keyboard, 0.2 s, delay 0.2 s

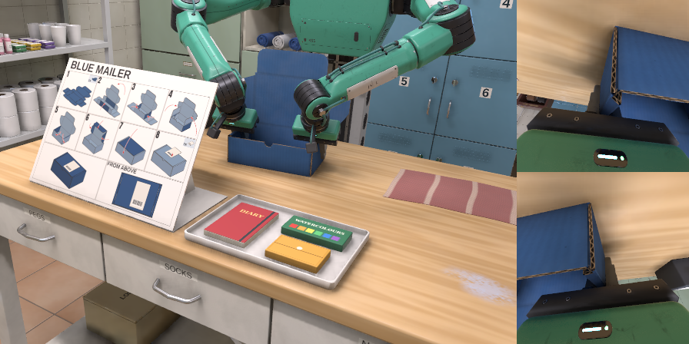R -24 436 1262, 21 82 54, -93 0 36, 9. L 181 435 1186, 21 82 53, -93 0 36, 11. Base. Camera 468, 2 39 92, 100 -4 0

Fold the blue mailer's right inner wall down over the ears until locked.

R> x9 L> x4
